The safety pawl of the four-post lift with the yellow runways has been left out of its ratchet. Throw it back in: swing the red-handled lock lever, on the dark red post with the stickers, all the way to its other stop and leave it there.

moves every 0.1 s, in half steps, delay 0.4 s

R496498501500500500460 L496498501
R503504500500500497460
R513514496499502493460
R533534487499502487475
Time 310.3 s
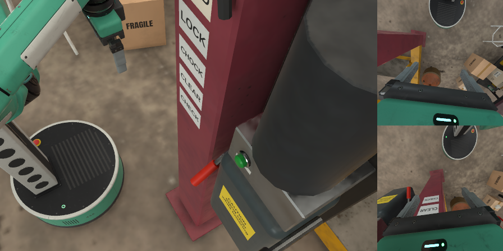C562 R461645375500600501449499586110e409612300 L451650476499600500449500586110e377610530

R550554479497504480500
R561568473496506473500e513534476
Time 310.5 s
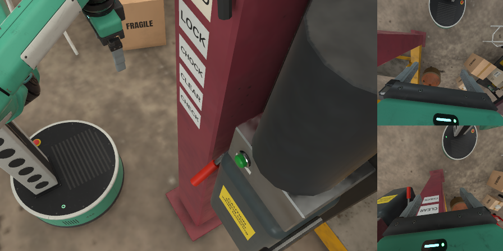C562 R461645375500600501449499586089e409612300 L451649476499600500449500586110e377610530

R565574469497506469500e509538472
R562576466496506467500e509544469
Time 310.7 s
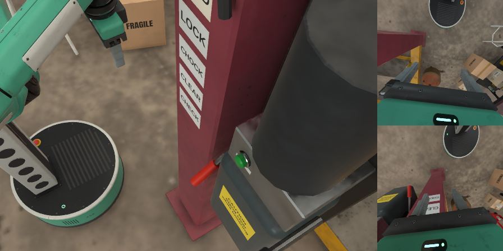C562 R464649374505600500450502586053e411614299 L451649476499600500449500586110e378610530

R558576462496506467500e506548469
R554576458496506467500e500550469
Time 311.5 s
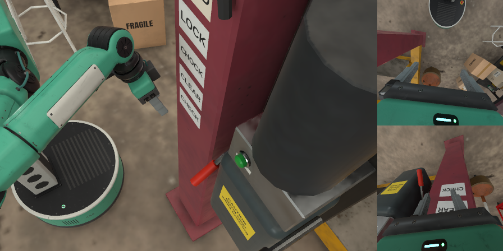C562 R489680359543590493462525589053e412630287 L451650476499600500449500586110e377610530

R523574435494506466500
R517572435496506467500
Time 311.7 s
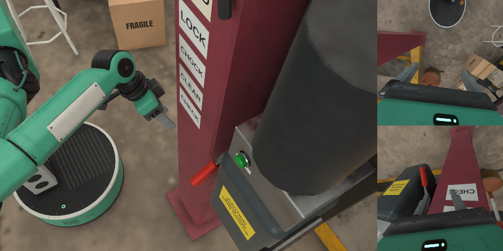C562 R494689353553584490468531589053e410634285 L451650475499600500449500586110e377610530

R510570436496506470500
R504554448496506476500
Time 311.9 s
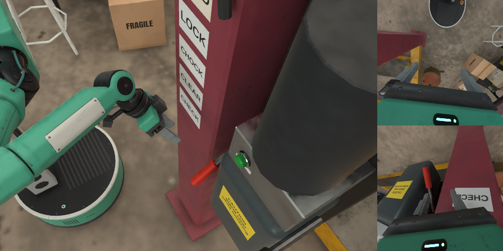C562 R498699346564576487475536590053e405636283 L451649476499600500449500586110e377610530

R500536463497504483500
R497518480499502490500
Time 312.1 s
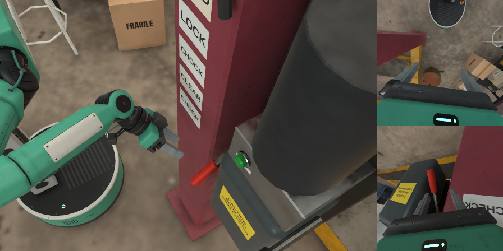C562 R500705340571569485480540590053e403637282 L451649476499600500449500586110e377610530

R497506492
hold
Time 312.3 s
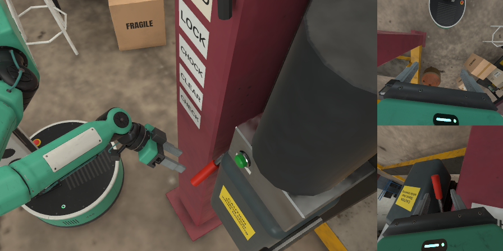C562 R501713334577562483486543589053e402639281 L451649476499600500449500586110e377611530

hold
hold
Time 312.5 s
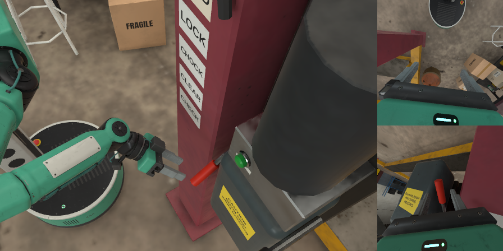C562 R501716331580558482489544589053e401641280 L451649475499600500449500586110e377611530

hold
hold
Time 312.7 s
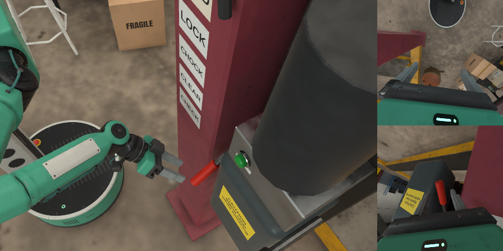C562 R501717330580557482489544589053e401642279 L451650476499600500449500586110e377611530

R494494500
hold
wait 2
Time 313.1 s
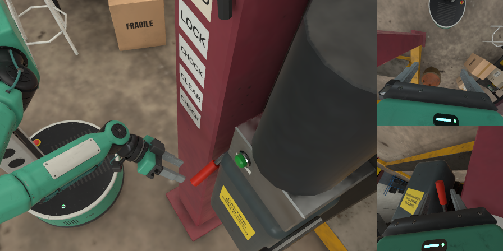C562 R501717330580557481489544589053e401642279 L451649476499600500449500586110e377611530

R499500501
R507508499
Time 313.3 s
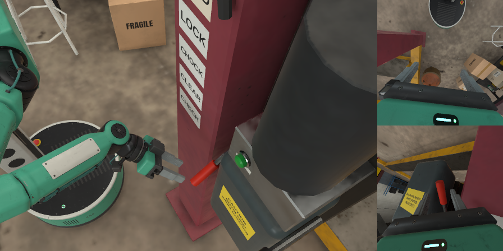C562 R501716330580557481489544589053e401642280 L451650476499600500449500586110e377611530

R518516499
R533526496
R542532492
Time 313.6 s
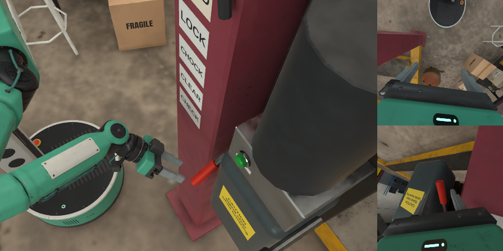C562 R501716330580557481489544589053e401642280 L451649476499600500449500586110e377611530

R542532492
R535528493
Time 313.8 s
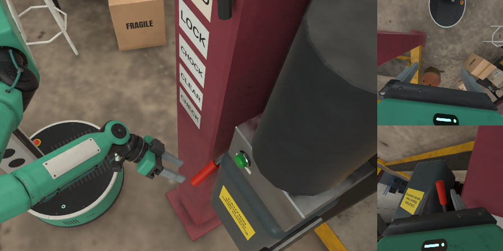C562 R501717330580557481489544589053e402642279 L451649476499600500449500586110e377611530

R524518496
R514508497
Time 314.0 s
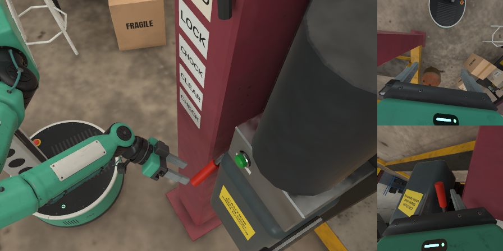C562 R505720330580557482489544589053e405645279 L451649476499600500449500586110e377611530

hold
hold
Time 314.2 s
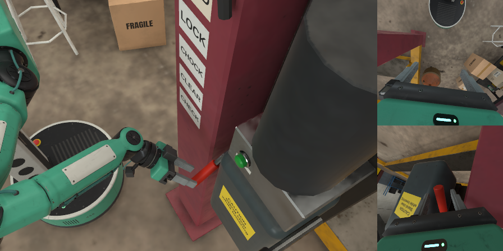C562 R510724328580557481489544589053e410648279 L451650476499600500449500586110e377611530

hold
R497498500500500500460
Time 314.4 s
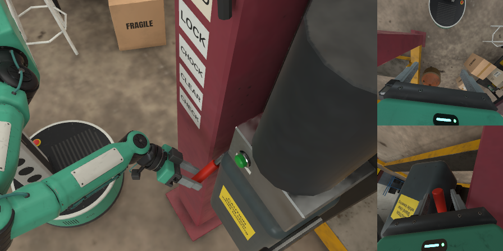C562 R514727328580557481489544589053e413650279 L451650476499600500449499586110e377610530

R499498501500500500460
R499498501500500500460
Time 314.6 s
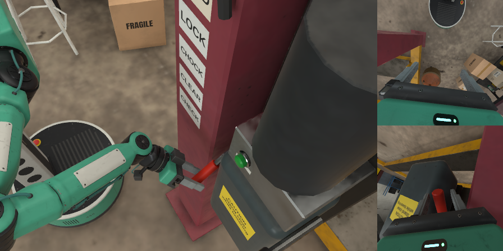C562 R514727328580557481489544589053e413650279 L451649476499600500449500586110e377610530

R496500507503498500472
hold
hold
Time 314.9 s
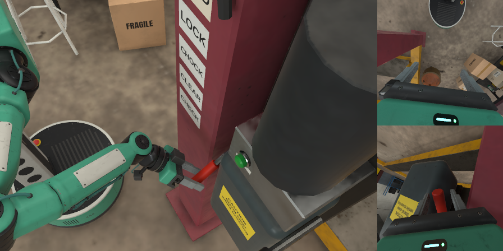C562 R514727328580557481489544589046e413650279 L451649476499600500449500586110e377610530

R493496504500500503500e497504497
R487490501499500507500
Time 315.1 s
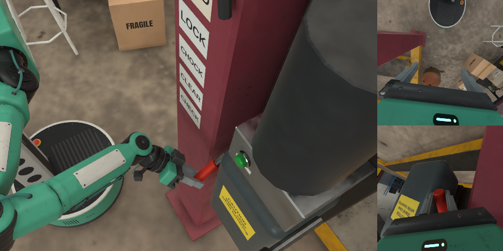C562 R514727327580557481490545589027e413650279 L451649475499600500449499586110e377611530

R479476496493500516500
R466456489486498525500
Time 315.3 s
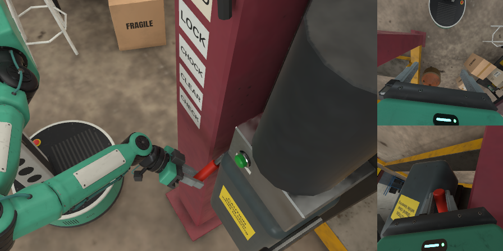C562 R514727327580557481490544589027e413650279 L451649475499600500449499586110e377611530

R460442486482498530500
R462436487480498531500
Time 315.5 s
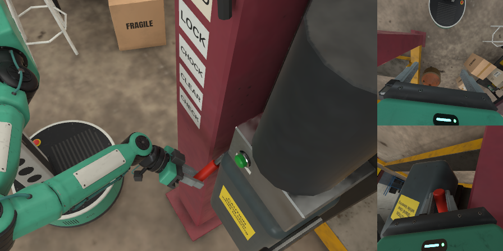C562 R514727327580557481490544589027e413650279 L451650476499600500449499586110e377611530

R465434487479498533500e489448520
R469432491479498533500e496458518
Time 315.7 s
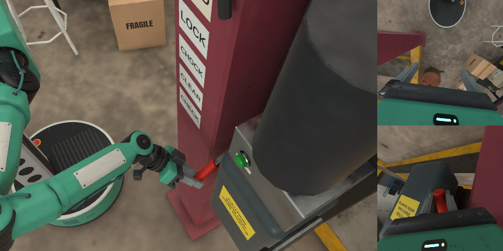C562 R513724326575562479486546588028e410645280 L452650476499600500449499586110e377611530

R473430493477498531500e506464520
R476428496477498531500
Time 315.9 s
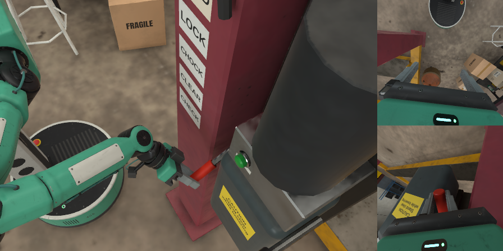C562 R510720324570568476482549585027e409642281 L451649476499600500449499586110e377611530

R480430497480498528500
R484438501483498525500
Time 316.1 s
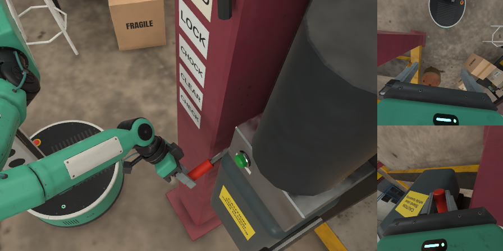C562 R506712322558575469474553581027e407633284 L451649475499600500449499586110e377610530

R489450503486498520500
R492464506490498513500
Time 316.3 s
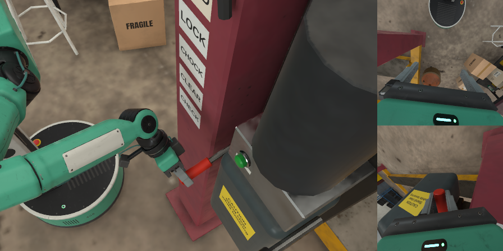C562 R504705321549579464467555576028e408630287 L451650475499600500449499586110e377611530

R492476506494498506500
R493486507497498503500
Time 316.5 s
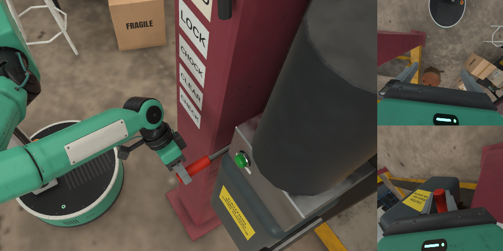C562 R503700320542581460462556574028e409628288 L452650475499600500449499586110e377610530

hold
R493490507
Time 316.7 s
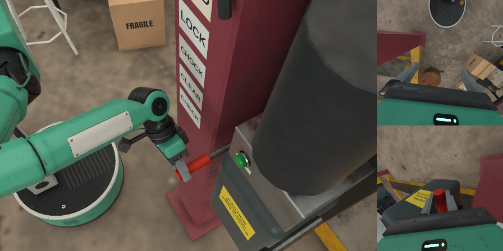C562 R503696320535582455458557571028e411626290 L451650475499600500449499586110e377610530

hold
R493486507499498501500
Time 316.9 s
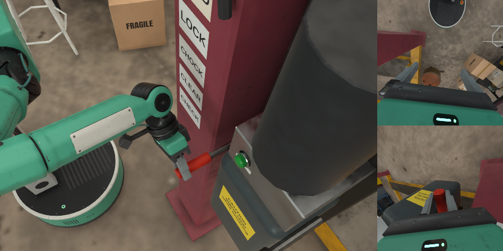C562 R503694320533582454456557570028e412625291 L451649475499600500449499586110e377610530

R493480507496498504500
R493478507496498507500
